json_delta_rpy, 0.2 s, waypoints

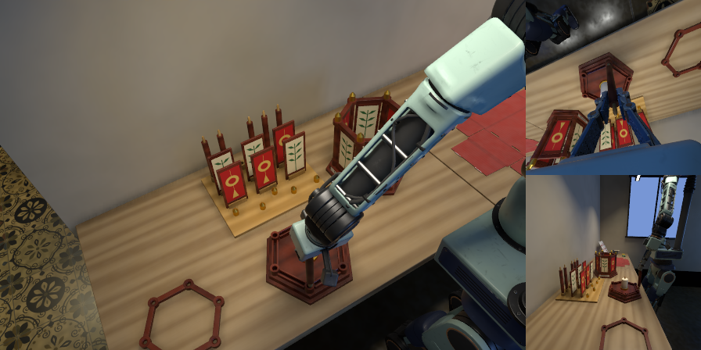R 249 368 217, 34 -4 -94, 13 99 0, 18. Base. Camera -133 605 984, 61 -25 -75, -48 -87 -10

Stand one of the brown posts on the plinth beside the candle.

{"arm": {"position": {"x": 0.5, "y": 0.9, "z": -5.0}, "rotation": {"roll": 0.0, "pitch": -0.2, "yaw": 0.1}, "grip": 0.06}, "base": {"forward": 0.3, "left": -0.2, "turn_left": 0.0}}
